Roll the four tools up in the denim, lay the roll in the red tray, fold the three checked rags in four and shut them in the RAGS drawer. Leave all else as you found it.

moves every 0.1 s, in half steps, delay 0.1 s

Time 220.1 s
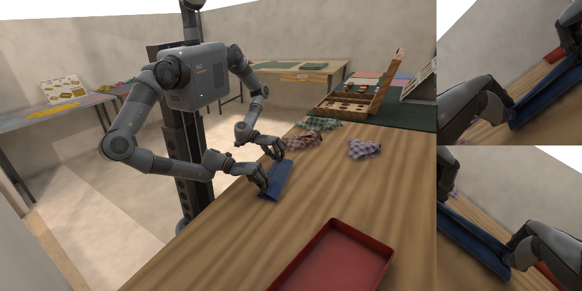C528 R527634413554580475572440466000t517538623i524551625m506550625r487548621e412572398 L553634456547580464436559548000t516463624i524450625m506451624r487453621e549588565

hold
R500502500
hold
Rt503525489i499483493 Lt504473489i499516493r500499500
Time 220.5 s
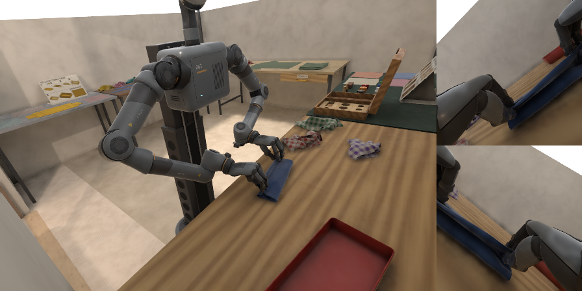C528 R527635413554580474572440466000t517538623i524551625m506550625r487548621e412572398 L552635457548580464436560548000t516463624i524450625m506451624r487453621e549588564

Rt502515494i499492497m500499498r499506500 Lt503484494i499507497m500500499r499494501
Rt500499499i501507500m500510500r499511500 Lt501500498i501492500m500489500r499489500
Rt500491500i501513501m500513500r499514500 Lt501509500i501486501m500483501r499486500
Rt500489501i501516500m500515501r499509499 Lt501511500i502481500m500484500r499491499
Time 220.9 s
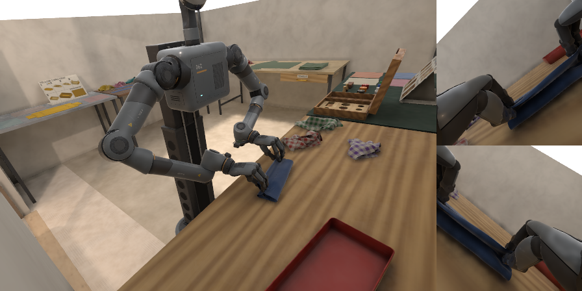C528 R527635413554580474572440466000t517538623i524552625m506553624r487553621e412572398 L552634456548580464436560548000t516462623i524448625m506448624r487447621e549588564

Rt500490501i501512499m500508501r499509500 Lt500510501i501489499m500492500r499491500
Rt500496500i500505499 Lt500504500i500496499
Lt500501500i500501500
Ri500499500r500501500
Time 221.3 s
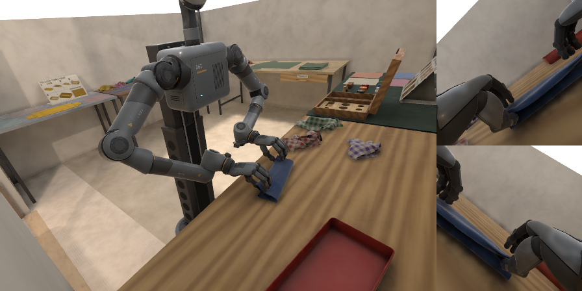C528 R527635413554580474572440466023t517527624i525567625m506566625r486565621e411572398 L552634457548580464436560548023t517473623i525433624m506434624r486435621e549588564

hold
hold
R495502503 L497502503
R490502505 L492502506
R487502510500500503500 L488502508500502503500
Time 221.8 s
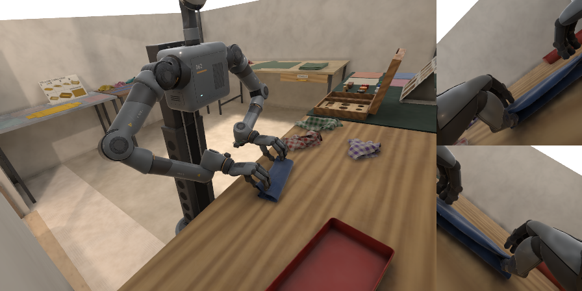C528 R526635413554580475572440466023t517527623i525566625m506566625r486566621e411572398 L552634457548580464436560548023t517473623i525434625m506434624r486434621e549588565

R483502511 L485502511
R483502511502500504500 L487502512503504503500
R484502510503498505500 L488502511505504504500
R488502508505498507500e496486492 L488502508505506507500
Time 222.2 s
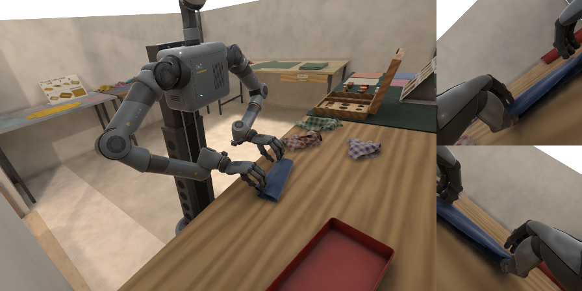C528 R523634416552582475574442465023t517527623i525566625m506566625r486566621e409571398 L549634459546581464436558551023t517473623i525434625m506434624r486434621e548587567

R490500505504500508500 L491500508505506507500
R493492502505502512500 L494494510508508509500
R493484502509502518500 L498486514511510512500
R494472498512504526500 L506474518514512514500e529460524
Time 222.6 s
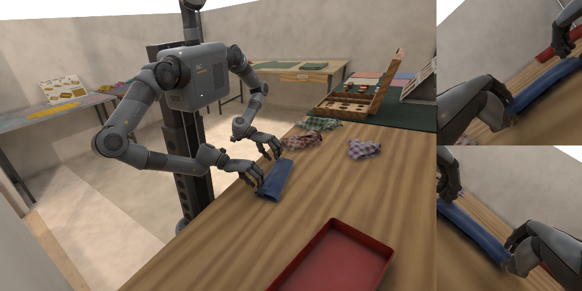C528 R520633417546586479578450463023t517527623i525566625m506566625r486566621e408568397 L547633461538586466435551557023t517473623i525434625m506434624r486434621e550585570

R497462497515504531500 L512466520517512517500e536450525
R498466499514502530500 L511470517516510516500
R498476499510502522500 L508478512512508513500
R498488499505502512500 L505488507508506506500
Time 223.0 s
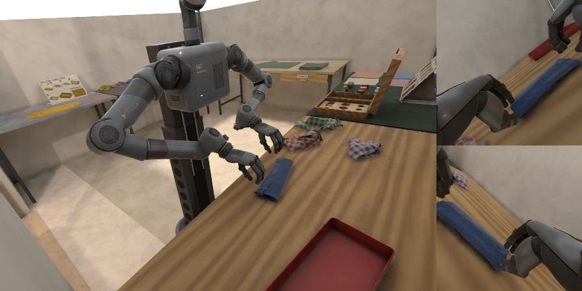C528 R519626417526596487585471457023t517527623i525566625m506566625r486566621e409562393 L548627465525593474435537567023t517473623i525434625m506434624r486434621e556576575

L500496503
hold
hold
R500502500
Le482510509
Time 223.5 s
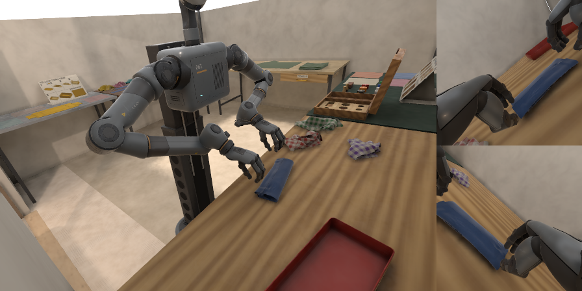C528 R519625416523597488586474456023t517527623i525566625m506566625r486566621e410560391 L548626466523594475436534569023t517473623i525434625m506434624r486434621e558573576

Le465522517
Le456526521
Le454526521
R503500503502500501500t500495500i500505500m500505499r500505500 L503500503498502499500e462514520
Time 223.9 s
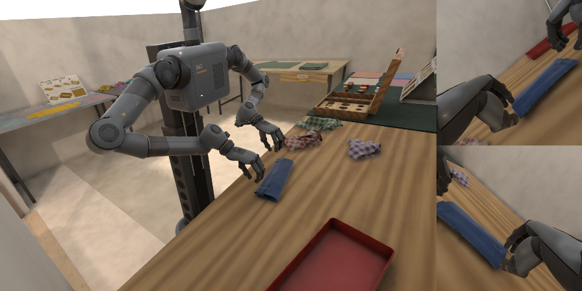C528 R519625416523597488586474456023t517527623i525566625m506566625r486566621e410560391 L548626466523594475436534569023t517473623i525434625m506434624r486434621e552577579

R509498505503502505500t500490500i501510500m500510499r499510500 L514498509498508499500e489486522
R518496510505504510500t500487500i501513500m500513500r499513500 L524496515498514499500e515456529
R527494515507504516500 L536494522498522499500e530430536
R533494517510504519500 L541492526497526500500e533416538
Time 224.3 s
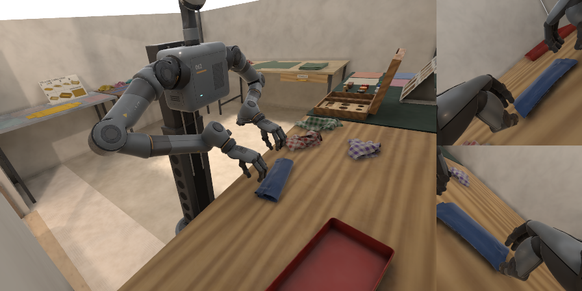C528 R520625418519598490586478454040t517519623i526575625m506575624r485576621e413562391 L551625468522594473440535572023t517473623i525434625m506434624r486434621e549574584

R531494519510504519500 L540492524497528500500
R530494517510504519500 L537494518497530497500
R528496516510504519500 L534498513497530497500
R528500516510504519500 L532502509496528499500
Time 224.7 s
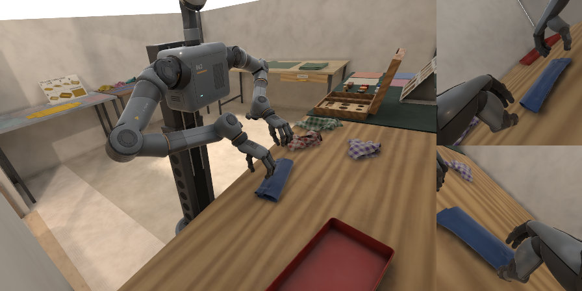C528 R527623422505600498587495451050t517513623i527580625m506580625r484580621e425567389 L559623472517593467457537583023t517473623i525434625m506434624r486434621e554557591

R531502516510504516500 L530502505496528499500
R531502516510504516500e559508498 L530504502496530499500
R531500516511504517500 L528506500494530500500
R531500516511504517500 L531508500494528500500
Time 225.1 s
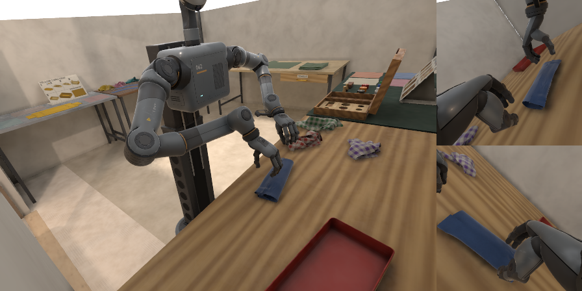C528 R533623425492600505585510448050t517513623i527580625m506580625r484580621e437570388 L566623473511592462476540589023t517473623i525434625m506434624r486434621e553553593

R531502516511504517500 L533508501496528499500
R528504513510504516500 L530506499496528499500e470558485
R527504512508502515500 L528508495494528500500e487550476
R522504511508502512500 L526510491494530500500
